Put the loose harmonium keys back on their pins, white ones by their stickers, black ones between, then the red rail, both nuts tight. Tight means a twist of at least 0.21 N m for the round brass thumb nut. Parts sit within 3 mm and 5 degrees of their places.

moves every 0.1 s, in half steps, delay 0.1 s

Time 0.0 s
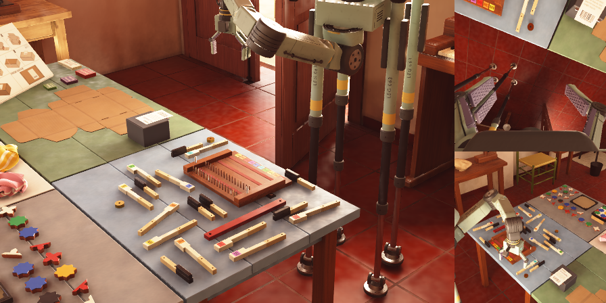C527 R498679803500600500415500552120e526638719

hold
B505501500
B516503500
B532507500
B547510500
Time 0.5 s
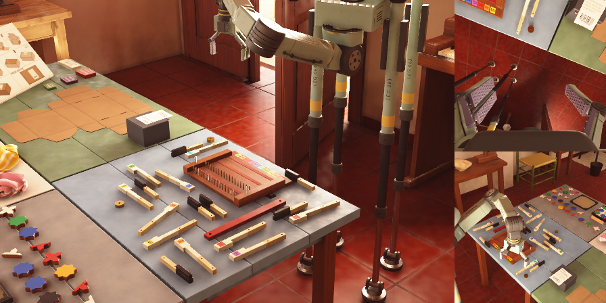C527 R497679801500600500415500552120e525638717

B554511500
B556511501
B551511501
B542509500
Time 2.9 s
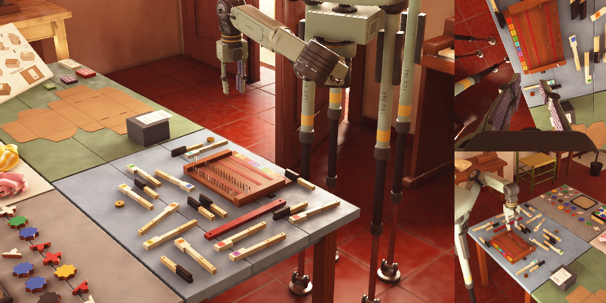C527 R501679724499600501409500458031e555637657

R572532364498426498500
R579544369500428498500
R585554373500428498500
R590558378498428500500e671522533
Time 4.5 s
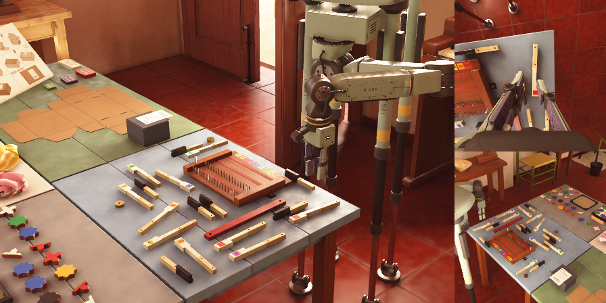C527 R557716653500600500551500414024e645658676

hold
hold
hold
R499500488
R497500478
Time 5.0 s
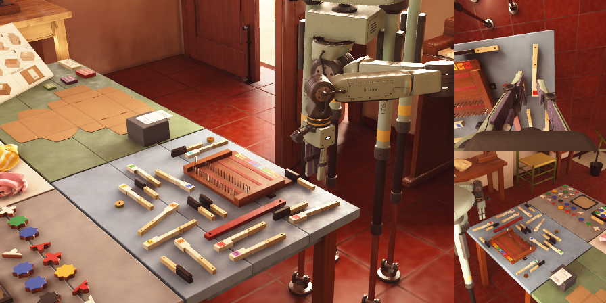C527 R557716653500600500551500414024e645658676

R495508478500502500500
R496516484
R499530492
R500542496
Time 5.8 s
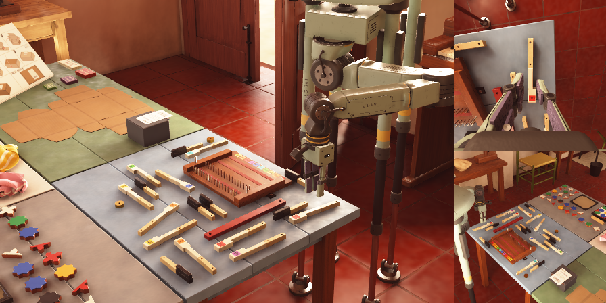C527 R557728649500600500550500414024e643663674

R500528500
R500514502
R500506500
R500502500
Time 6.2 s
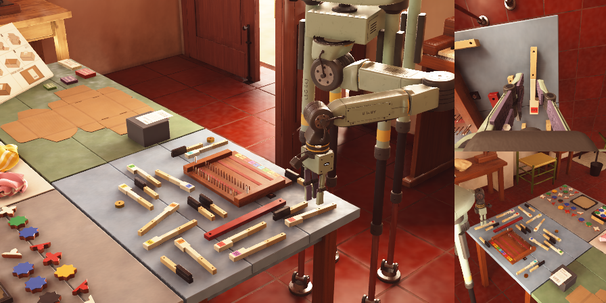C527 R557733649500600500550500414024e643666674

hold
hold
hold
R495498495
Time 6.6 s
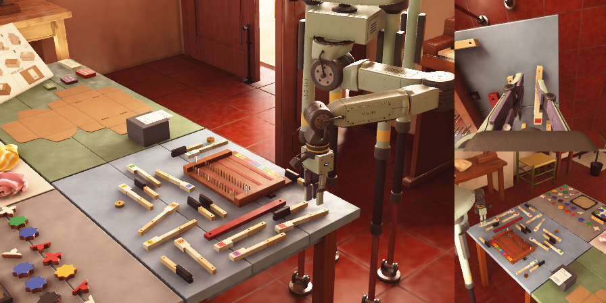C527 R557734649500600500550500414024e643667674

R491496489
R477496477500502500500
R468498466
R465502462500502500500e464506468
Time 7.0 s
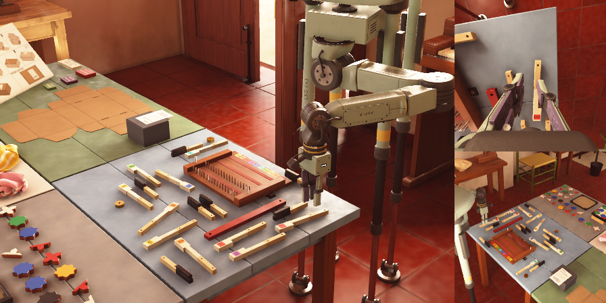C527 R553733646500600500550500413024e641666672

R472502467498502500500e471510475
R481502480498502500500
hold
hold
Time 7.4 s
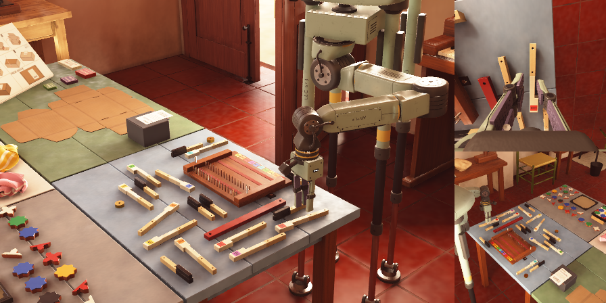C527 R548733640500600500549500413024e635668666

hold
R500500500
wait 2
R498502498
R496506497
R493512493
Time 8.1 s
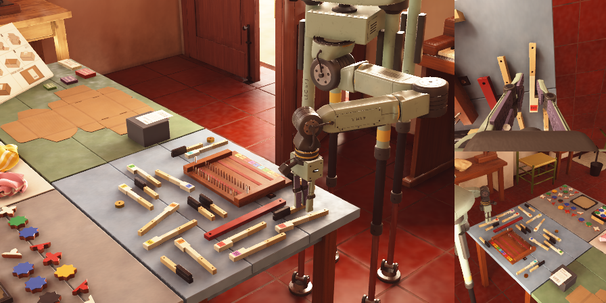C527 R548734640500600500549500413024e635668666

R491518491500502500500
R493522491
R495524493
R498524496
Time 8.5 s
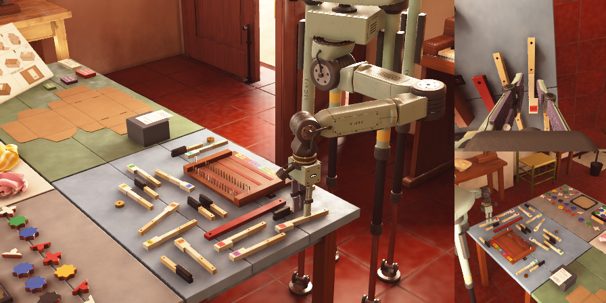C527 R547737638500600500548500412024e633669665

R498520500
R500512500
R500504500500500500476
R500502500
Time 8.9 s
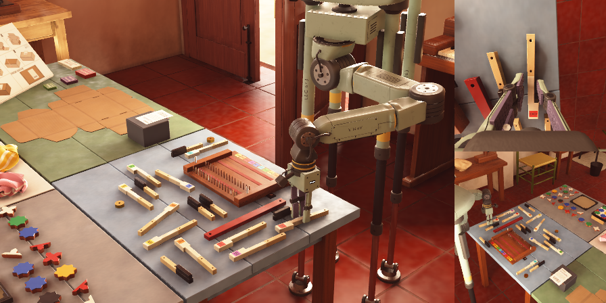C527 R546741638500600500548500412024e632671664

R500502500
hold
hold
R500494500
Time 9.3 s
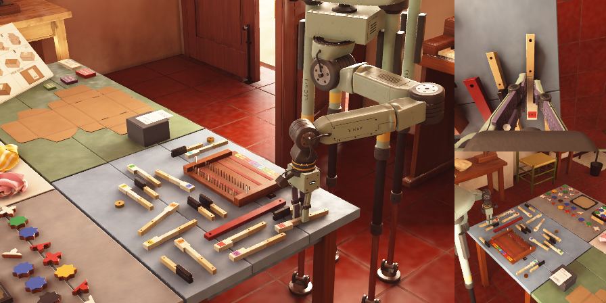C527 R546741638500600500548500412012e632671664

R500482500
R498456502500504500500
R497436504500510500500
R490434515500530500500
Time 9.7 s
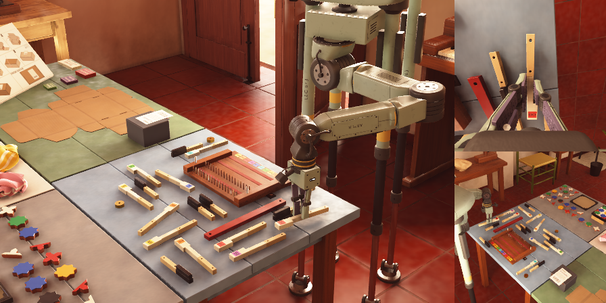C527 R546737638500600500547500412012e633669664

R479444527500550500500
R469466540502574500500
R464486549502590500500
R460498553500598500500e474514481
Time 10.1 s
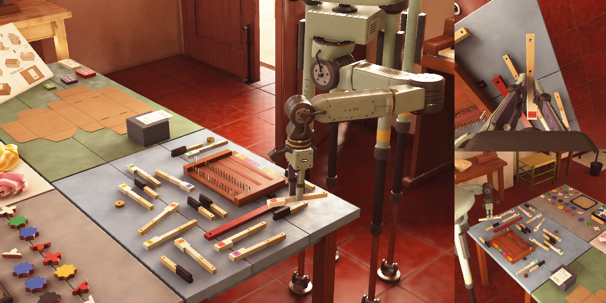C527 R542726643500600500515500401011e631664663

R458498555500602500500
R458500553500602500500
R458500555502604500500
R458500553502602500500
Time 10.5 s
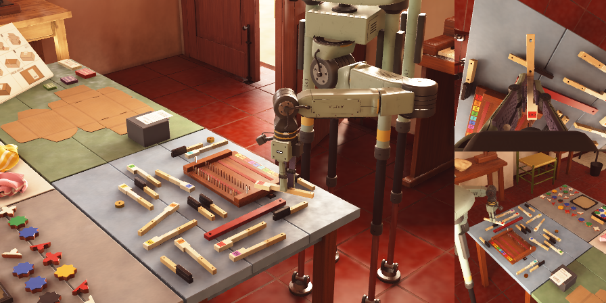C527 R534725654500600500446500416011e624665659

R460500553502600500500
R458500555500602502500
R460500553500602502500
R458500555500604500500
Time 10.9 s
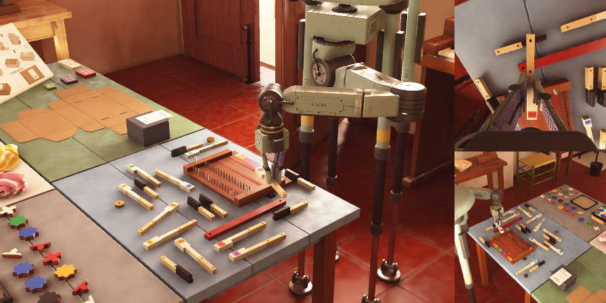C527 R526725666500600500404500472011e615666655

R460500553502600500500e441510481
R458500553502600500500e439514479
R462502549500594500500e443512483
R469506540500576502500e450506490
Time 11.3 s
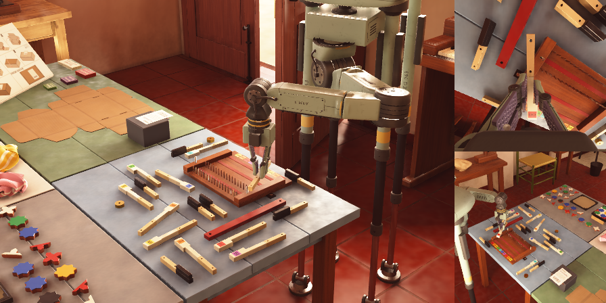C527 R517725677500600500410500544011e603668650

R478516533500558500500e465514490
R488520518500534500500
R495524509500516500500
R498522502
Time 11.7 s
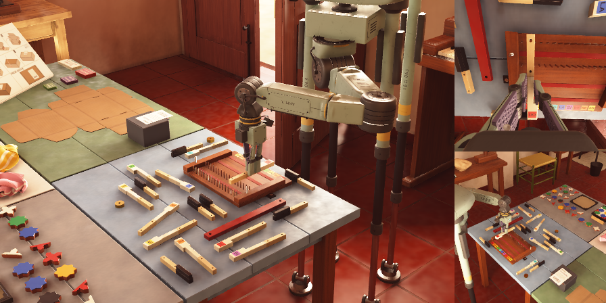C527 R512727683500600500437500578011e595670648

R498510500
R500504500
hold
hold
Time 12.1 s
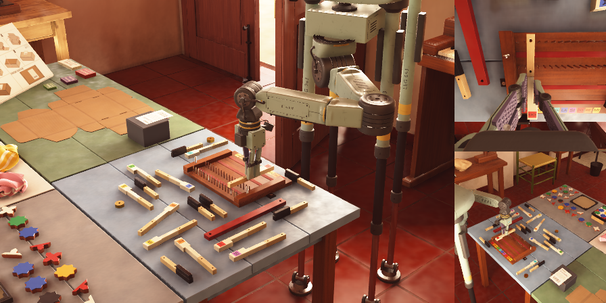C527 R512731684500600500439500579011e595672648

hold
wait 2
R502504498500498500500
R502508498
R502510498
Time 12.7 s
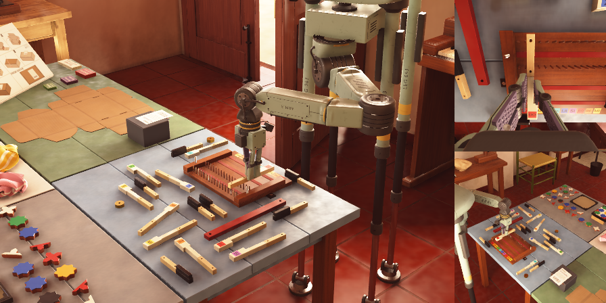C527 R512731684500600500438500578011e595672648

R500508500
R500510500
R500500500500500500500
hold
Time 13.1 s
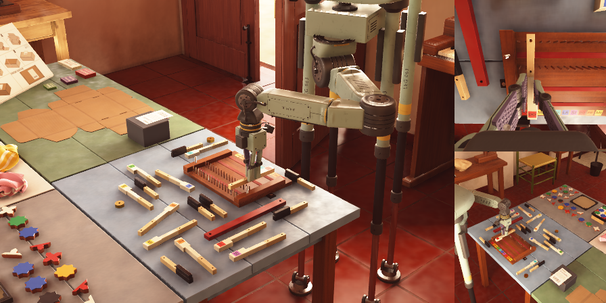C527 R512732683500600499438500578012e596672649

hold
hold
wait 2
R500496502
R500492502
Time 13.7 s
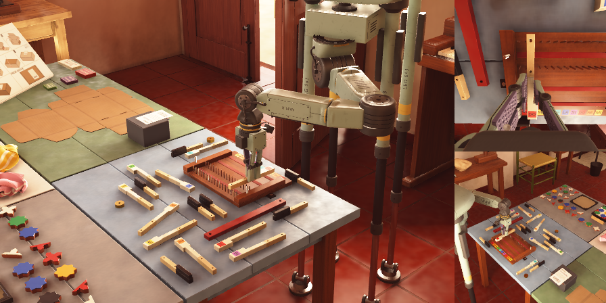C527 R512732683500600500438500578011e596672649

R500490500
R500492500
hold
R500498500
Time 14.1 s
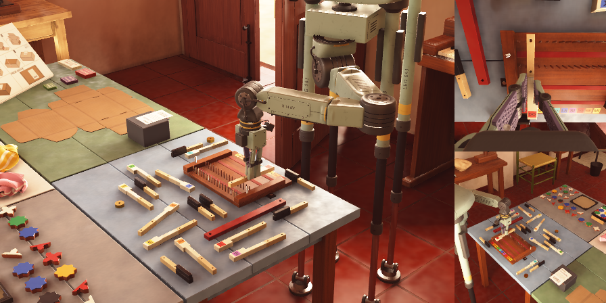C527 R512730684500600500438500578011e596671649

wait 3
R500502500
R500504500
R498508500
R498510500
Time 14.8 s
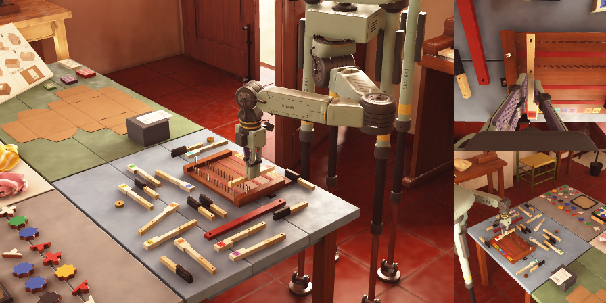C527 R512731684500600500438500578011e595671649

R500512500
R500510500
R500500500
hold
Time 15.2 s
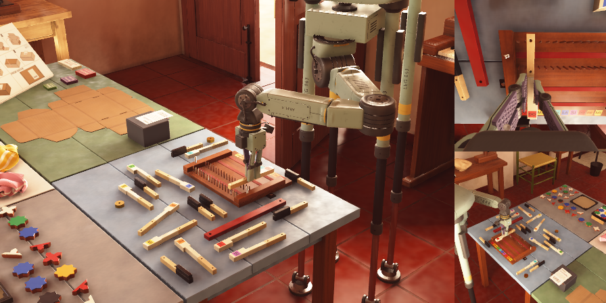C527 R512732684499600499438500578011e595672649

hold
hold
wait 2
R500496500
R500494500
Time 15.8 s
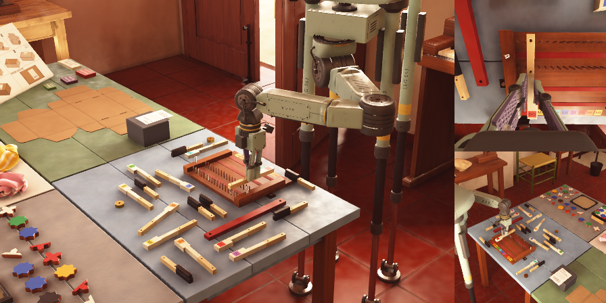C527 R512732684500600500438500578011e595672649

R500492500
R500492500
R500494500
hold
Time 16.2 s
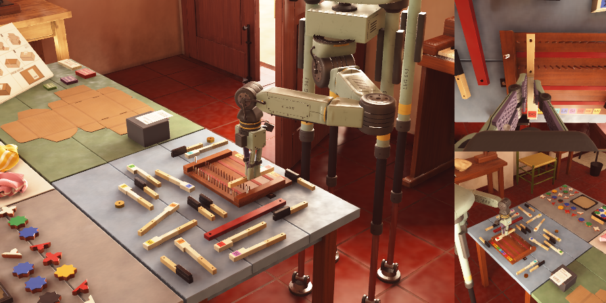C527 R512731684500600500438500578011e595671649

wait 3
R500502500
R500504500
R500508498502498500500
R500510498
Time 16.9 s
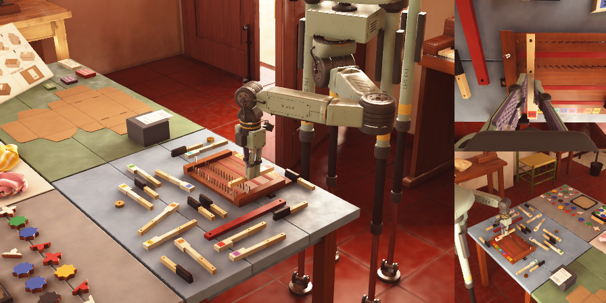C527 R512731684500600500438500578011e595671648

R500510500500500500500
R500510500
R500500500500500500500
hold
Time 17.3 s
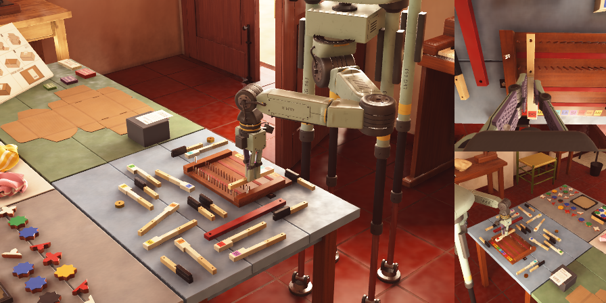C527 R512732683500600500437500578011e596672649

hold
hold
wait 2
R500496500
R500494500
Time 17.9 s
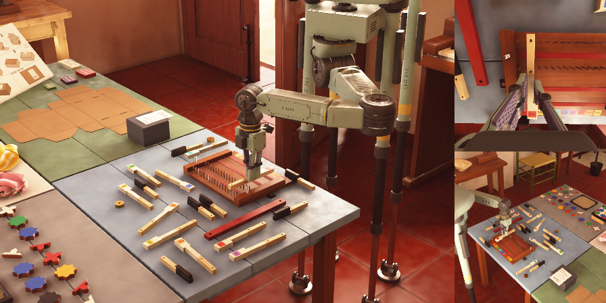C527 R512732683500600500437500578011e596672649

R500492500
R500492500
hold
hold
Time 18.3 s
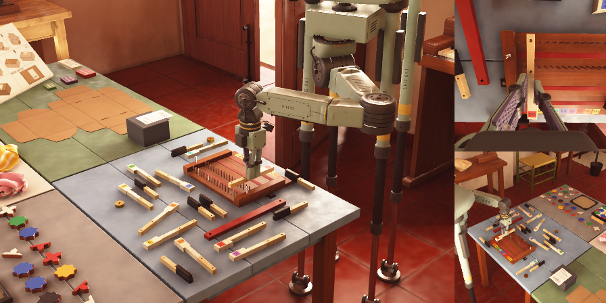C527 R512731683500600500437500578011e596671649

hold
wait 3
R502502502
R502504504500502500500
R502506502
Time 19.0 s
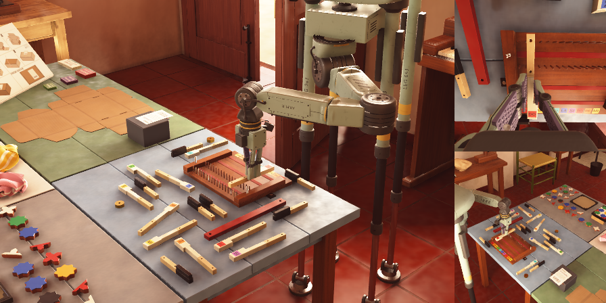C527 R512731684500600500437500578011e596671649

R500506500
R500508500
R500510500
R500510500
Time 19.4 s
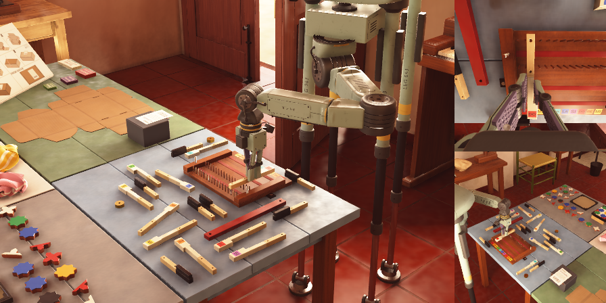C527 R512732684500600500438500578011e596672649

R500500500
hold
hold
hold
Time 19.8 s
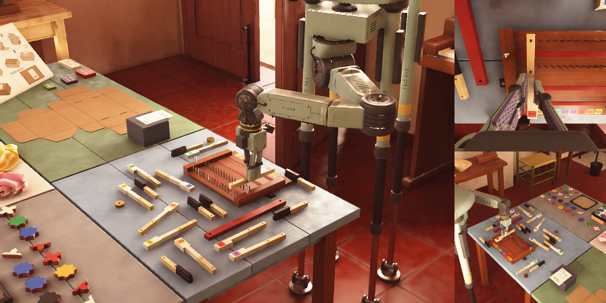C527 R512732684500600500438500578011e596672649

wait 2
R500496500
R500492500
R500490500
R500492500
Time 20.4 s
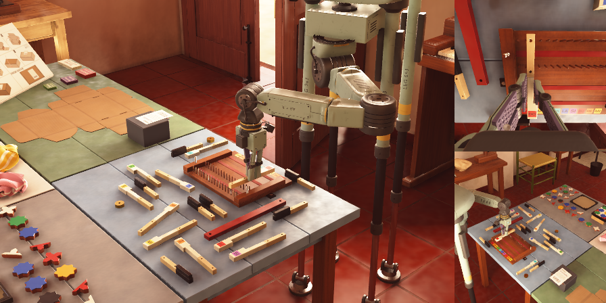C527 R512732684500600500438500578011e596671649

R500496500
hold
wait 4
R500502498
R500504498
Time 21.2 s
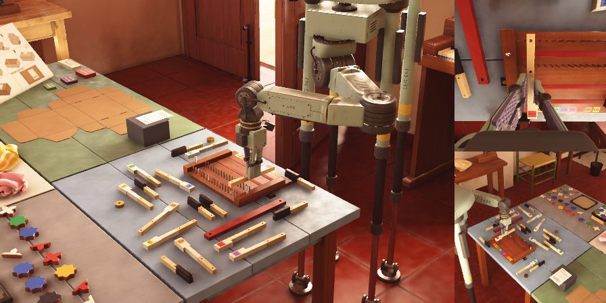C527 R512730684500600500438500578011e596671649

R500506498
R500506498
R500508498
R500510498
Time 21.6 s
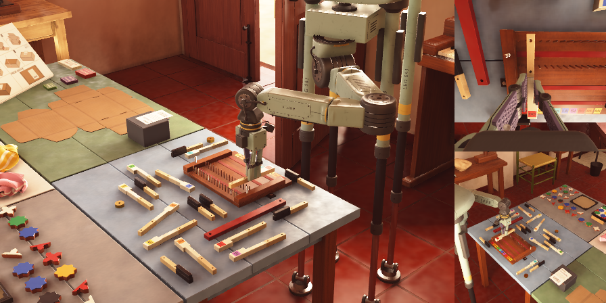C527 R512732683500600500438500578011e596671649

R500510500
R500500500
hold
hold
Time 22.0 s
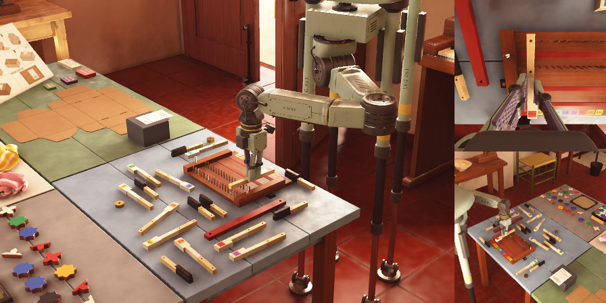C527 R512732683499600500438500578011e596672649

hold
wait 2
R500496500
R500494500
R500492500
